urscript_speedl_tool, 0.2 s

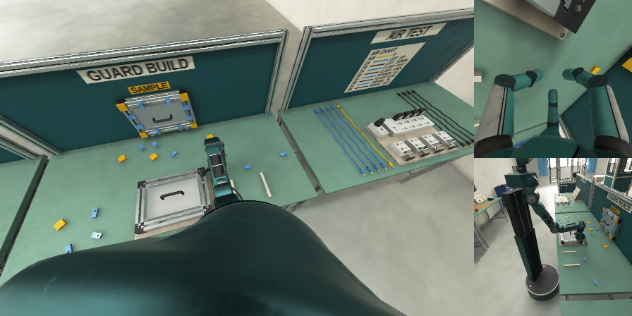R -109 768 447, -9 87 49, -18 -50 85, 38, tips 0 -27 152, 24 14 152, -24 14 153. Base. Camera 842, 0 85 53, 100 0 0

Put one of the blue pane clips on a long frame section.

speedl(in_tool([-0.179, -0.061, 0.045, 0.37, 0.41, -1.62]), a=5)
rq_move(190)
set_thumb([0.000, 0.000, 0.000])
set_index([0.000, 0.000, 0.000])
set_middle([0.000, 0.000, 0.000])
set_base([0.000, 0.000, 0.00])
